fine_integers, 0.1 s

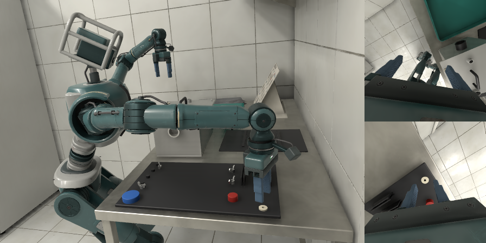R 510 -559 60, 0 0 -100, -68 -73 0, 41. L 327 330 302, 0 0 -100, 49 -87 0, 110. Base. Camera 259 -1191 464, 9 96 -27, 99 -12 -10
51021,-55929,6013,-29205,11527,-47,4086,32689,32959,30217,30346,7990,-35,11000,0,0,0

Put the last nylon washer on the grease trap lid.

51057,-55786,4361,-29208,11525,-48,4140,32691,32956,30219,30346,7991,-35,11000,-18,7,0
